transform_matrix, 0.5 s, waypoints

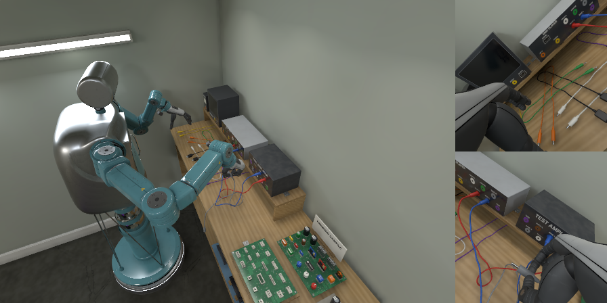R 495 -323 1017, -24 19 -95, 97 5 -23, 0, tips 18 36 106, 19 55 108, 7 44 63. L 415 240 986, 0 0 -100, -100 0 0, 96, tips 15 12 123, 21 -106 124, 4 -106 125. Base. Camera 219 -1002 1743, 29 73 -62, 92 -40 -4
right matrix: -0.004 0.972 -0.236 0.495 0.980 0.050 0.190 -0.323 0.197 -0.231 -0.953 1.017; gripper: 0.000; thumb: 0.018 0.036 0.106; index: 0.019 0.055 0.108; middle: 0.007 0.044 0.063
left matrix: 0.000 -1.000 0.000 0.415 -1.000 0.000 0.001 0.240 -0.001 0.000 -1.000 0.986; gripper: 0.096; thumb: 0.015 0.012 0.123; index: 0.021 -0.106 0.124; middle: 0.004 -0.106 0.125
base: 0.000 0.000 0.000

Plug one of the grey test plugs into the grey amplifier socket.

right matrix: 0.758 0.647 -0.077 0.532 0.623 -0.685 0.378 -0.280 0.192 -0.335 -0.923 1.002; thumb: 0.020 0.054 0.094; index: 0.023 0.036 0.094
left matrix: 0.000 -1.000 0.000 0.415 -1.000 0.000 0.000 0.240 0.000 0.000 -1.000 0.986
